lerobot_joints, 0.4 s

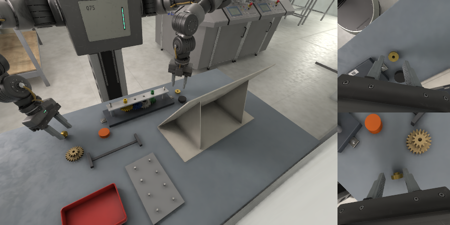R joints 111 61 -127 119 -45 0 -89, 487 -325 878, 24 33 -91, 81 -59 -1, 44. L joints 110 30 -116 118 -68 8 129, 464 215 904, -1 0 -100, 73 68 0, 46. Torso joints 681. Base. Camera 1010 -214 1401, -57 40 -71, 52 85 6
{"right_j1.pos": 111.0, "right_j2.pos": 60.9, "right_j3.pos": -126.9, "right_j4.pos": 119.0, "right_j5.pos": -45.1, "right_j6.pos": -0.1, "right_j7.pos": -88.9, "right_grip.pos": 40, "left_j1.pos": 110.2, "left_j2.pos": 30.0, "left_j3.pos": -116.4, "left_j4.pos": 118.2, "left_j5.pos": -67.9, "left_j6.pos": 8.4, "left_j7.pos": 128.9, "left_grip.pos": 42, "t1.pos": 680.8, "forward.pos": 0.0, "left.pos": 0.0, "turn_left.pos": 0.0}

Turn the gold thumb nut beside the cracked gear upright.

{"right_j1.pos": 95.0, "right_j2.pos": 78.5, "right_j3.pos": -125.7, "right_j4.pos": 117.6, "right_j5.pos": -10.6, "right_j6.pos": 6.9, "right_j7.pos": -111.1, "right_grip.pos": 40, "left_j1.pos": 110.1, "left_j2.pos": 30.1, "left_j3.pos": -116.5, "left_j4.pos": 118.0, "left_j5.pos": -67.9, "left_j6.pos": 8.4, "left_j7.pos": 128.7, "left_grip.pos": 42, "t1.pos": 681.1, "forward.pos": 0.2, "left.pos": 0.0, "turn_left.pos": 0.0}
